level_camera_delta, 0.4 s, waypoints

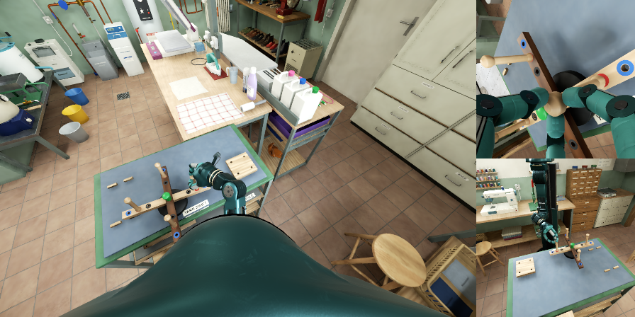R -192 605 326, -64 71 29, 43 64 -63, 17, tips 0 -17 152, 14 8 151, -15 9 152. Base. Camera 793, 0 82 57, 100 0 0

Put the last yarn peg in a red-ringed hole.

R501518501499500501485t500521488i474486482m526485482 B499500500
